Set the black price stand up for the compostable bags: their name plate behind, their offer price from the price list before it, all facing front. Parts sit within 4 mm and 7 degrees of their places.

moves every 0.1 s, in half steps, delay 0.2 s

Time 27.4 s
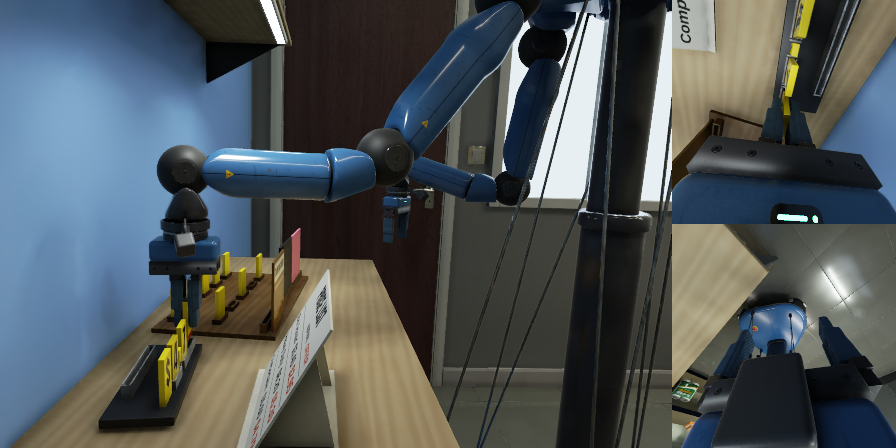C510 R547568585500600500552500585094e619523555 L445570414500600500401500487011e520505440

L500510500
L500510500
L500510500
L500510500
L502512499
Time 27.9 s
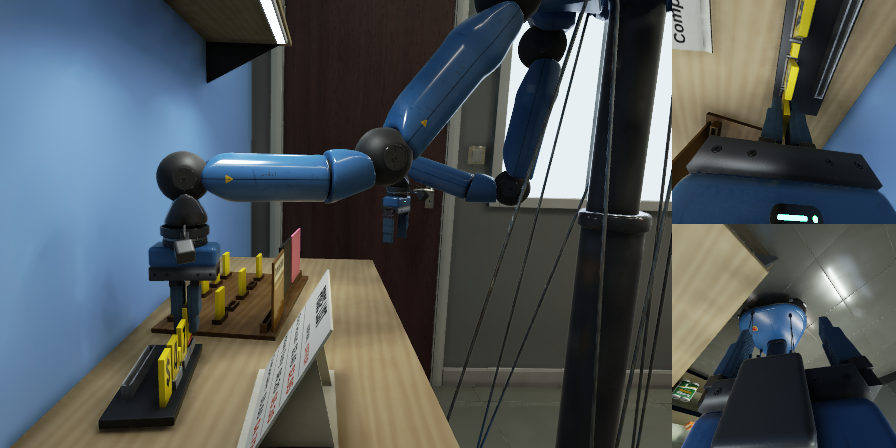C510 R547568585500600500552500585094e619523555 L444573414500600500401500487011e520504440

L502514499
L500512500
L500510500
L500506500
hold
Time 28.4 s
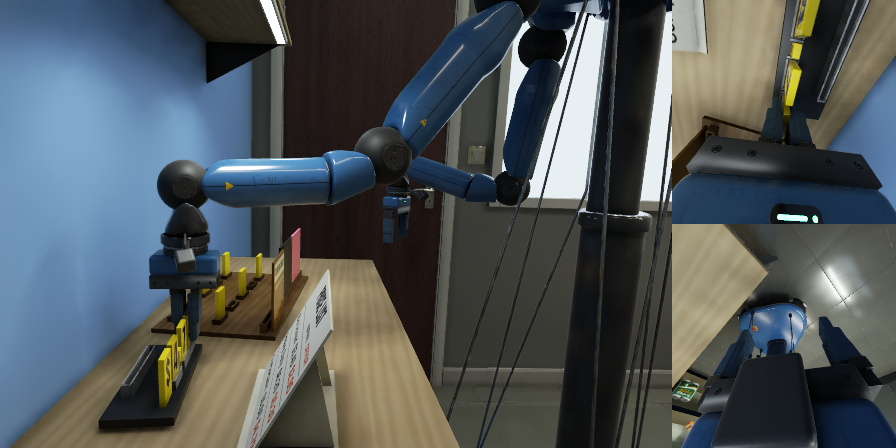C510 R546568585500600500552500585094e619523555 L445576414500600500401500487011e519504440

hold
hold
L500502500499500498521
hold
hold
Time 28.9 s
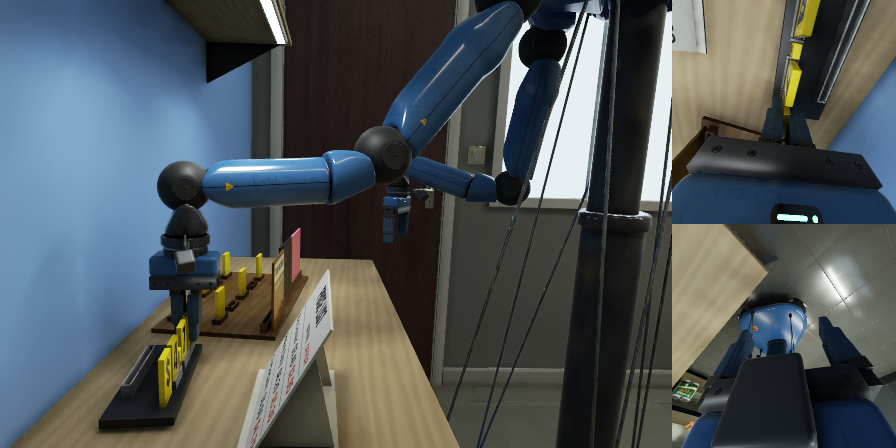C510 R547568585500600500552500585094e619523554 L445576414500600500401500487011e519504440

hold
hold
hold
L502498499
L502488499
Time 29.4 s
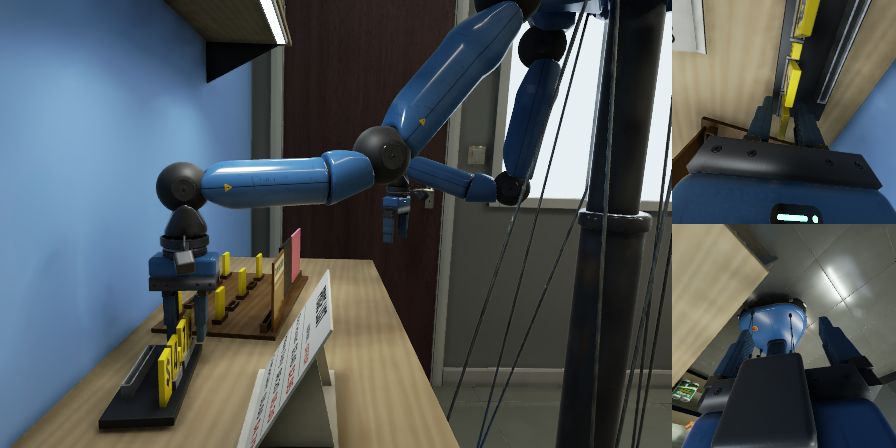C510 R546568585500600500552500585094e619523554 L444577414500600500401500487032e519504440

L502472499
L501446502
L504422507
L519410524500502500500
L536408544500506500500
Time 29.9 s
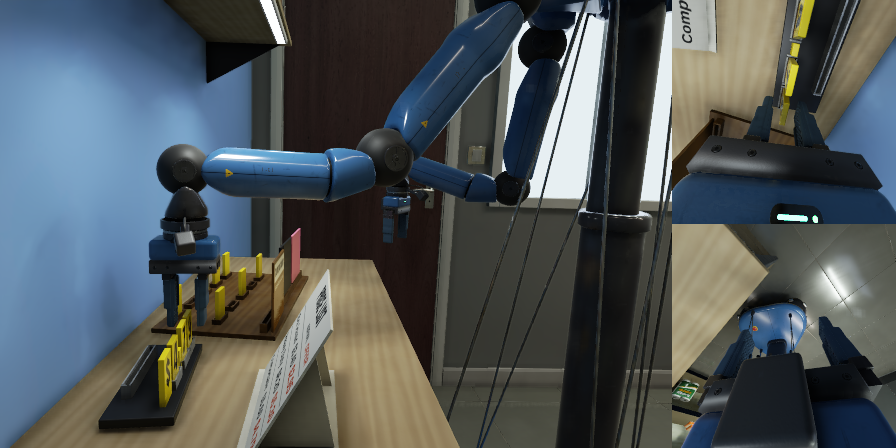C510 R546568585500600500552500585094e619523555 L445568415500600499401500487032e520505440

L556422569499510503500
L570440589500512507500
L576468599498512513500
L576488599498514515500
L571500590500514512500
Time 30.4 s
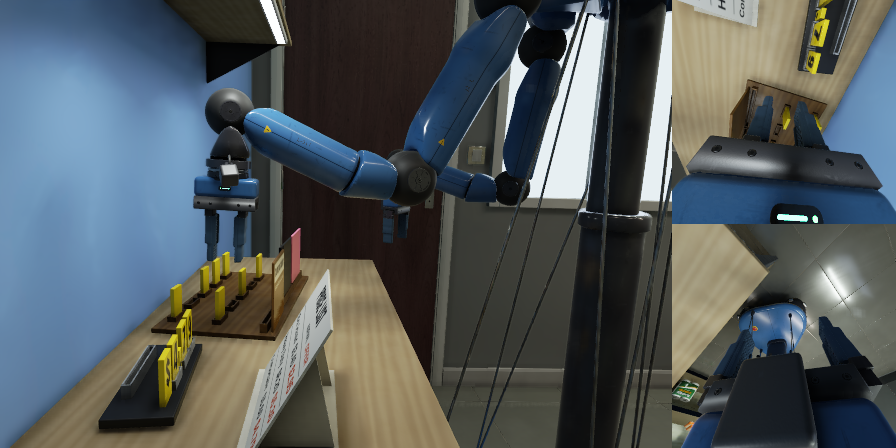C510 R546568585500600500552500585094e619523555 L458547431495600499400495495032e532514448

L560504576501510506500
L540508551501506502500
L520508525502504499500
L506508510
hold
